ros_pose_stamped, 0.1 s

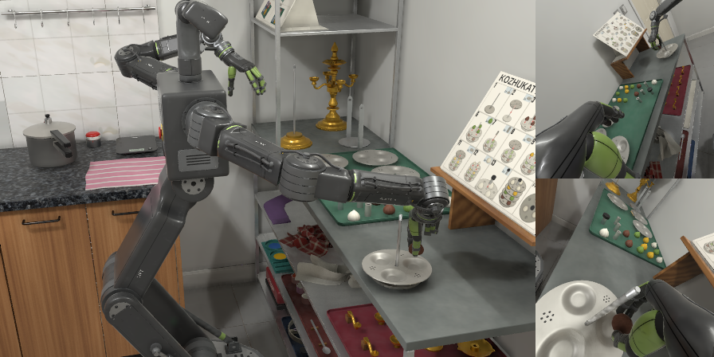R 515 -424 82, 0 2 -100, 38 92 2, 23, tips 16 26 124, 24 63 125, 6 66 125, -10 43 56, -22 42 51. L 231 343 313, 12 -11 -99, -72 67 -16, 96, tips 15 12 123, 21 -106 124, 4 -106 125, -13 -107 122, -28 -104 102. Base. Camera -121 -1633 800, 20 91 -37, 98 -22 -1
right_pose: {position: {x: 0.5150, y: -0.4239, z: 0.0823}, orientation: {x: -0.194, y: -0.981, z: -0.011, w: 0.002}}
right_gripper: {position: 0.0234}
right_thumb: {thumb_x: 0.0156, thumb_y: 0.0262, thumb_z: 0.1238}
right_index: {index_x: 0.0243, index_y: 0.0633, index_z: 0.1253}
right_middle: {middle_x: 0.0056, middle_y: 0.0659, middle_z: 0.1249}
right_ring: {ring_x: -0.0099, ring_y: 0.0433, ring_z: 0.0557}
right_little: {little_x: -0.0218, little_y: 0.0417, little_z: 0.0506}
left_pose: {position: {x: 0.2306, y: 0.3434, z: 0.3134}, orientation: {x: -0.399, y: 0.913, z: -0.074, w: 0.031}}
left_gripper: {position: 0.0960}
left_thumb: {thumb_x: 0.0150, thumb_y: 0.0120, thumb_z: 0.1231}
left_index: {index_x: 0.0211, index_y: -0.1057, index_z: 0.1242}
left_middle: {middle_x: 0.0040, middle_y: -0.1062, middle_z: 0.1253}
left_ring: {ring_x: -0.0125, ring_y: -0.1069, ring_z: 0.1215}
left_little: {little_x: -0.0281, little_y: -0.1044, little_z: 0.1022}
base: {forward: 0.0000, left: 0.0000, turn_left: 0.000}

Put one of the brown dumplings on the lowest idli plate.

right_pose: {position: {x: 0.5133, y: -0.4238, z: 0.0583}, orientation: {x: -0.194, y: -0.981, z: -0.011, w: 0.002}}
right_gripper: {position: 0.0086}
right_thumb: {thumb_x: 0.0166, thumb_y: 0.0372, thumb_z: 0.1217}
right_index: {index_x: 0.0227, index_y: 0.0589, index_z: 0.1236}
right_middle: {middle_x: 0.0063, middle_y: 0.0624, middle_z: 0.1231}
right_ring: {ring_x: -0.0101, ring_y: 0.0436, ring_z: 0.0556}
right_little: {little_x: -0.0210, little_y: 0.0409, little_z: 0.0513}
left_pose: {position: {x: 0.2308, y: 0.3434, z: 0.3133}, orientation: {x: -0.399, y: 0.913, z: -0.075, w: 0.031}}
base: {forward: 0.0000, left: -0.0001, turn_left: 0.000}
